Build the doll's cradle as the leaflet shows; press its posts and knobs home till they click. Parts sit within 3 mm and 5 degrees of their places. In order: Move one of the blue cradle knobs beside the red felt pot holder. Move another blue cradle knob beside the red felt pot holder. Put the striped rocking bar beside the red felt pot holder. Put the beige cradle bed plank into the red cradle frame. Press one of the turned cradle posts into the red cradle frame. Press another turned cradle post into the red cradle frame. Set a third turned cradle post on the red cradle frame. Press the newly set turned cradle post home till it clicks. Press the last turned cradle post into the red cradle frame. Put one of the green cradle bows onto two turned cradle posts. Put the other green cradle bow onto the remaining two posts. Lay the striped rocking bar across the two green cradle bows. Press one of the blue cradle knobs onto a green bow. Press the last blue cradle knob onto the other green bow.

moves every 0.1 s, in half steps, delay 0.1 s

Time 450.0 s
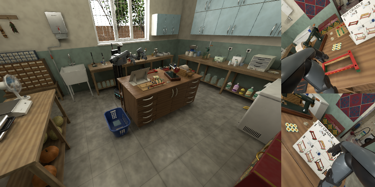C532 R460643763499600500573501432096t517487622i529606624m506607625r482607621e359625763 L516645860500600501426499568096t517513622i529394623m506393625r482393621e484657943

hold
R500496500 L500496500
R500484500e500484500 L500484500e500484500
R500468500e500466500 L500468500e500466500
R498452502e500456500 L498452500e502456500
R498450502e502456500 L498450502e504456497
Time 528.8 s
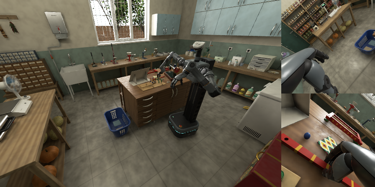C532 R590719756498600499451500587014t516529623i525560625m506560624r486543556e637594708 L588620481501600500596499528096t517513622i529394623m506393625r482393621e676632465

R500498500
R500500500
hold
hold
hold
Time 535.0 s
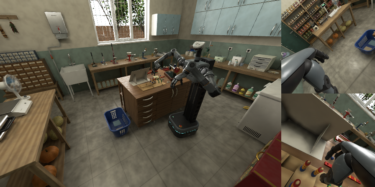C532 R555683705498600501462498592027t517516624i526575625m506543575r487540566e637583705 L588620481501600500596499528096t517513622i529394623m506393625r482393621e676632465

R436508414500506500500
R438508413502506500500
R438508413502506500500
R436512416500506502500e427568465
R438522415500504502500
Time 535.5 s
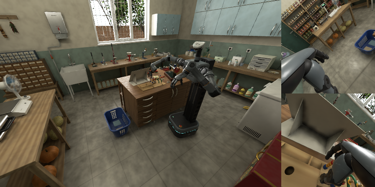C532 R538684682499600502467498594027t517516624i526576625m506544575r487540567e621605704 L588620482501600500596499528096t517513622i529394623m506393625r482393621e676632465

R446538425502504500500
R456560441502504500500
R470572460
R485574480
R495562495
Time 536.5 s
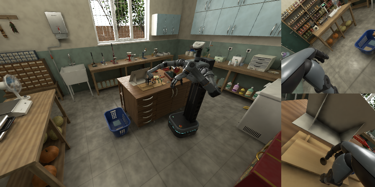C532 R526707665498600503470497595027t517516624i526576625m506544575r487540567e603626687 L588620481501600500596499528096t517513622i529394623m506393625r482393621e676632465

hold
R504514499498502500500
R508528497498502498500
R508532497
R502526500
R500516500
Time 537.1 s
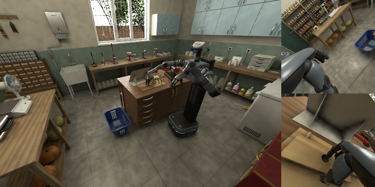C532 R527712665499600502471498596027t517516624i526576625m506544575r487540567e603628686 L588620481501600500596499528096t517513622i529394623m506393625r482393621e676632465

hold
hold
hold
R500500500t500507500i500495500
Rt500513500i499489500
Rt500513500i499488500
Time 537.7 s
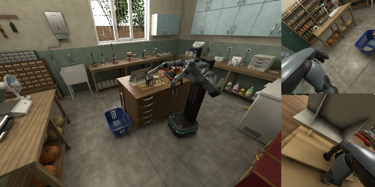C532 R527714665499600502471498596025t517517624i526575625m506544575r487540567e603629686 L588620481501600500596499528096t517513622i529394623m506393625r482393621e676632465

Rt500503499i500497499
Rt501511497i499490497m500500498r500500498
Rt502522493i498480493m500500497r500500497
Rt503527491i498474490m500500497r500500497
Rt504526491m500500497r500500497
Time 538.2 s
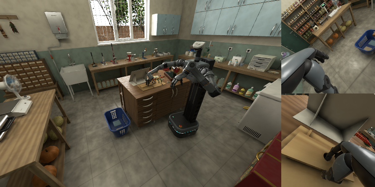C532 R527714665499600502471498596012t516527623i525567624m506544573r487540565e603629686 L588620481501600500596499528096t517513622i529394623m506393625r482393621e676632465

Rt506527491i498474490m500500497r500500497
Rm500500497r500500497
Rm500500497r500500497
hold
Ri498474489m500500497r500501497
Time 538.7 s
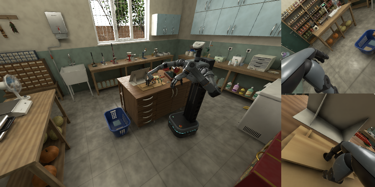C532 R527714665499600502471498596011t514527623i525566624m506544568r487540560e603629686 L588620481501600500596499528096t517513622i529394623m506393625r482393621e676632465

R500488500 L493500507e498492498
R500472500t508527490m500500497 L480500517e497472492
R500448500m500501498r500501499 L464498531e479466495
R504424499 L449498543e458470502
R514408500500502500500 L436498553e435480513
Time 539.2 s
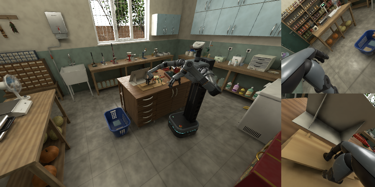C532 R527708664499600502471498596011t515528623i525567624m506544564r487541557e604627687 L584620485501600500596499528096t517513622i529394623m506393625r482393621e674627464

R530406498500506500500 L433500555
R554414495500510500500 L433500557
R578432492500514498500 L435500557
R595458489500518498500 L439498555
R603478488500522500500 L444498548
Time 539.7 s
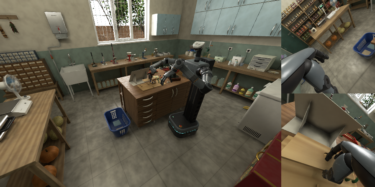C532 R541684664498600502479498598012t515528623i525567624m506545564r487542557e610614696 L564620500501600500596499528096t517513622i529394623m506393625r482393621e655623469

R608494490502522498500 L455500538
R605500488502520498500 L467502529
R597502489500518498500 L480500517
R584500491500516498500 L493500507
R566500493500514498500
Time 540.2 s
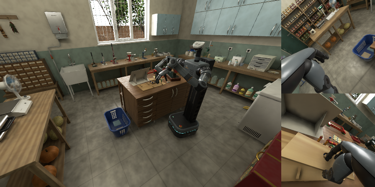C532 R567683661498600503496497600012t515528623i525567624m506545564r487542557e618608702 L555620508501600500596499528096t517513622i529394623m506393625r482393621e644621476

R548502496500510498500
R530502496500506498500
hold
R502500500
hold
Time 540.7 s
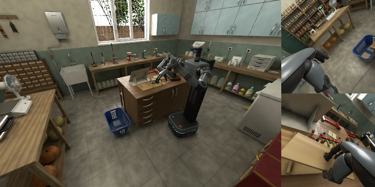C532 R576683660499600502502498600012t515528623i525567624m506545564r487542557e621606703 L555620508501600500596499528096t517513622i529394623m506393625r482393621e644621476

hold
B501500504
Rt508527491i498473489m500500499r500501499 B505500516
B511500535
R497500494502500500500 L497502494 B516501552
L496504488 B519501563
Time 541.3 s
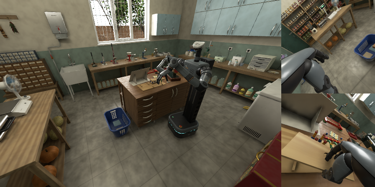C532 R571683655499600502498498600012t517527623i525567624m506545563r486543556e614606699 L557620503500600500595500532096t517513622i529394623m506393625r482393621e647621473

B520501567
B520501566
R502498502 B519501560
B515501549
B510501534
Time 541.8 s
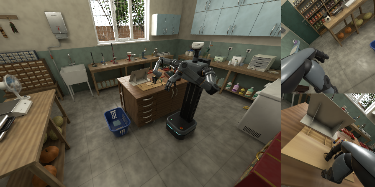C532 R550683620498600503475497597012t517527623i525566624m506545563r486543556e581606674 L572620468501600500585499553096t517513622i529394623m506393625r482393621e667621462

L501498504 B505500515
R503498506 L501496508 B503500501
B505500496
R501500506 B510500497
B515500498
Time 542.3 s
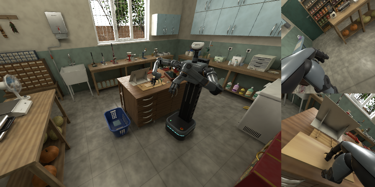C532 R546683610498600503469497595012t517527623i525566624m506545563r486543556e573606666 L578620460500600500581499559096t517513622i529394623m506393625r482393621e671621459

B519500499
B524500499
B528500498
B532500497
B536500496
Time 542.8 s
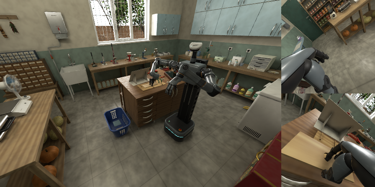C532 R537683605498600502469497595012t517527623i525566624m506545563r486543556e564606660 L567620454500600500581499558096t517513622i529394623m506393625r482393621e661621453

L498502498 B540500496
B544500496
B548500496
B551500495
B554500495
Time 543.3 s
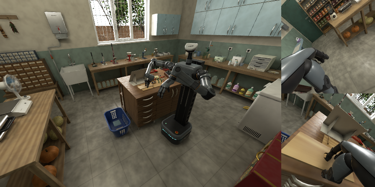C532 R521683595498600502470497595012t517527623i525566624m506545563r486543556e547606649 L549620444501600500582499557096t517513622i529394623m506393625r482393621e641621440

B557500494
B560500494
B563500494
B566500494
B567500494
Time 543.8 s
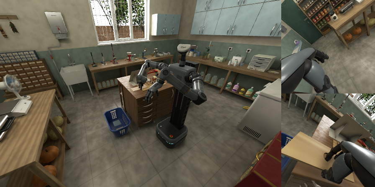C532 R493683579498600502472497596012t517527623i525566624m506545563r486543556e523606633 L519620428501600500583499555096t517513622i529394623m506393625r482393621e613621423

B569500493
B571500493
Rt505528490 B572499493
B573499493
B574500494
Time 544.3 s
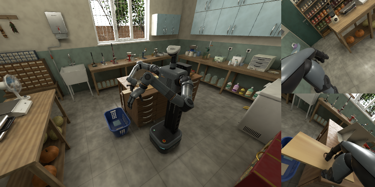C532 R462683562498600503475497597012t517527623i525566624m506545563r486543556e493606615 L484620410501600500585499553096t517513622i529394623m506393625r482393621e578621403

B574500496
B574500494
B574499492
B574499493
B573499494
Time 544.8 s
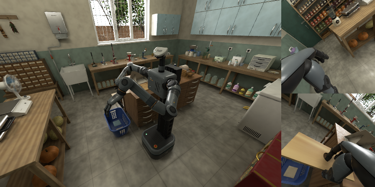C532 R429683544498600503477497597012t516527623i525566624m506545563r486543556e461606597 L447620391501600500586499551096t517513622i529394623m506393625r482393621e541621383

B572500496
B572500495
B569500494
B568499493
B565499493
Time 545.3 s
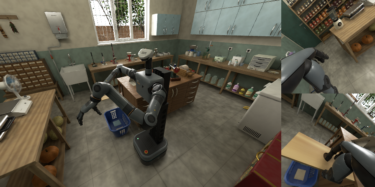C532 R396683527498600503479497598012t516527623i525566624m506545563r486543556e429606580 L411620374501600500587499550096t517513622i529394623m506393625r482393621e505621364

B563500495
B561500497
B558500496
B555500494
B551500495
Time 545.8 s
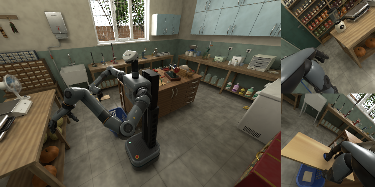C532 R367683514498600503481497598012t516527623i525566624m506545563r486543556e402606565 L379620361501600500588499548096t517513622i529394623m506393625r482393621e473621348

B548500495
B544500495
R502498500 B540500496
B537500497
B533500497
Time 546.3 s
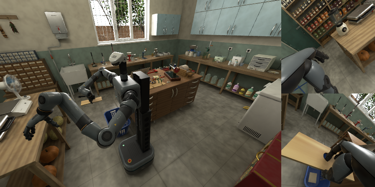C532 R346683504499600503483497598012t516527623i525566624m506545563r486543556e381606555 L355620351501600500589499546096t517513622i529394623m506393625r482393621e449621337

B529500497
B524500498
B520500498
B515500499
B510500499
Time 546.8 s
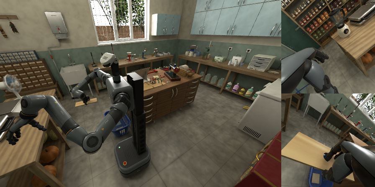C532 R333683499499600503483497599012t516527623i525566624m506545563r486543556e369606549 L341621345501600500589499545096t517513622i529394623m506393625r482393621e435621330

B506500500
hold
B504500497
B510500490
B516499482
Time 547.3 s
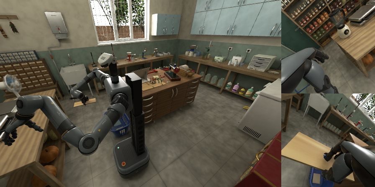C532 R330683498498600503484497599012t516527623i525566624m506545563r486543556e366606548 L338620345501600500589499545096t517513622i529394623m506393625r482393621e431621329

B522499474
L492504501 B527499468
R498502502 B533499463
B538498456
R500500502500502500500 B544498450
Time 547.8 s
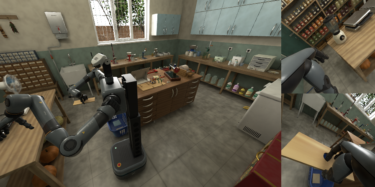C532 R324683505499600503494497600012t516527623i525566624m506545563r486543556e365606551 L316620352501600500593499536096t517513622i529394623m506393625r482393621e407621327

Rt508528490 L494502501 B548497446
B552497443
L496500503 B556496437
B560496434
R500500502 B563496430
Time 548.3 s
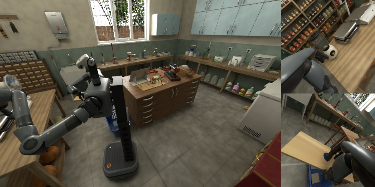C532 R313683523499600503516497599012t518527623i525567624m506545563r486543556e363606559 L273620374501600500599499515096t517513622i529394623m506393625r482393621e357621331

B566495428
Rt505528490 B567495424
L501500504 B569495422
B571495422
B572494420
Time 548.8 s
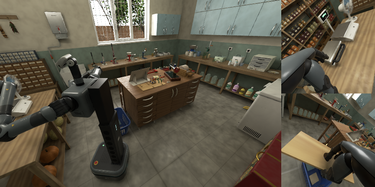C532 R305683548500600503543497590012t518527623i525567624m506545563r486543556e362606570 L224620417501600500599499487096t517513622i529394623m506393625r482393621e293621352

B573494418
B573494419
B571494422
B570494422
R504498499 B568494424
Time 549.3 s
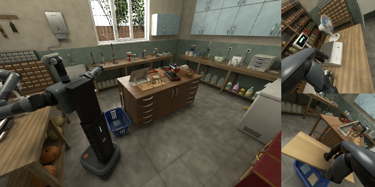C532 R303683578501600503568497573012t518527623i525567624m506545563r486543556e365606581 L187621477501600500591499458096t517513622i529394623m506393625r482393621e233621395

B567495427
B564495430
B561495433
B557496436
B554496442
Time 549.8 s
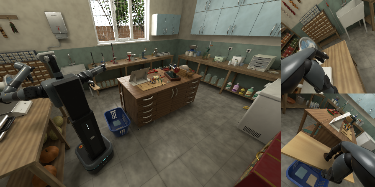C532 R311683604502600502586497551012t518527623i525567624m506545563r486543556e371606590 L171621540501600499575499434096t517513622i529394623m506393625r482393621e192621447

B550497447
Rt504528490 B545497452
L499498496 B539498459
R500498498 B534498464
B529498471
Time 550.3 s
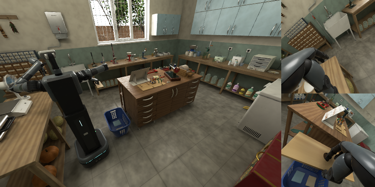C532 R320683621502600502594497534012t516527623i525566624m506545563r486543556e377606595 L171621584500600499561499421096t517513622i529394623m506393625r482393621e172621493

B524499477
B518499486
R497498496 L497500494 B513499491
B507499494
hold
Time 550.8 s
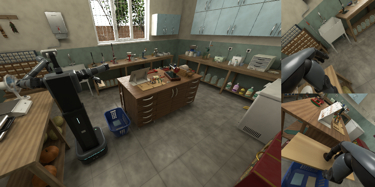C532 R326683629503600502597497524012t515527623i525566624m506545563r486543556e379606598 L173621608500600499553499415096t517513622i529394623m506393625r482393621e166621514

L503496496
hold
Rt508527490
R500500502500498500500
hold
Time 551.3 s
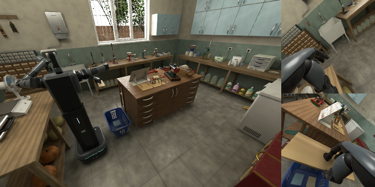C532 R325683629502600502597497524012t516527623i525566624m506545563r486543556e378606598 L173620608500600499553499415096t517513622i529394623m506393625r482393621e166621514

hold
hold
hold
hold
B501500500
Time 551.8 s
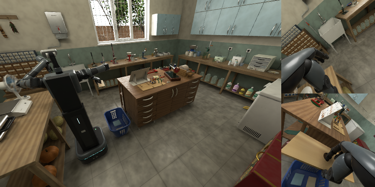C532 R326683629502600502597497525012t517527623i525567624m506545563r486543556e379606598 L174620609500600499553499415096t517513622i529394623m506393625r482393621e166621514

B505500500
B511500500
B518500501
B524500504
B530500505
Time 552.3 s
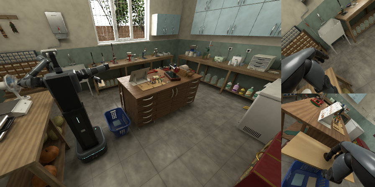C532 R326683631502600502597497523012t517527623i525567624m506545563r486543556e378606600 L174620612500600500552500414096t517513622i529394623m506393625r482393621e164621520

Rt505527491 B535501506
B540501506
B545501505
B550501502
B554501501
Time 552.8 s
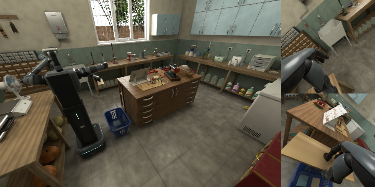C532 R316683649502600502597497523012t517527623i525566624m506545563r486543556e369606617 L164620631500600500551500414096t517513622i529394623m506393625r482393621e154621537

B558501500
B561502499
B564502498
B567501496
B569501494
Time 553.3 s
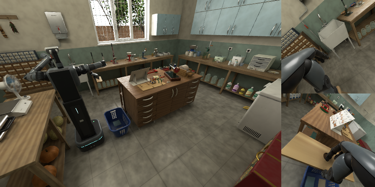C532 R300683677502600502597497523012t517527623i525566624m506545563r486543556e353606644 L148620659500600499551499414096t517513622i529394623m506393625r482393621e138621565

B571501494
B572501494
B573501492
B573500492
B573500493
